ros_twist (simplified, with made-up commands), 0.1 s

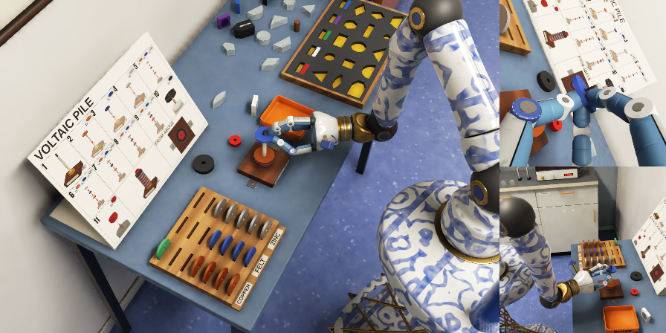R 529 111 120, 66 74 -8, 67 -55 49, 2, tips 0 -8 145, 11 5 146, -6 2 145. Base. Camera -32 725 1171, 42 -40 -82, -69 -72 0

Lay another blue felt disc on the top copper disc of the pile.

twist: {linear: {x: 0.000, y: 0.001, z: -0.124}, angular: {x: 0.00, y: 0.00, z: 0.00}}
gripper: {position: 0.001}
thumb: {thumb_x: 0.000, thumb_y: 0.000, thumb_z: 0.000}
index: {index_x: 0.000, index_y: 0.000, index_z: 0.000}
middle: {middle_x: 0.000, middle_y: 0.000, middle_z: 0.000}
cmd_vel: {linear: {x: 0.000, y: 0.000}, angular: {z: 0.00}}
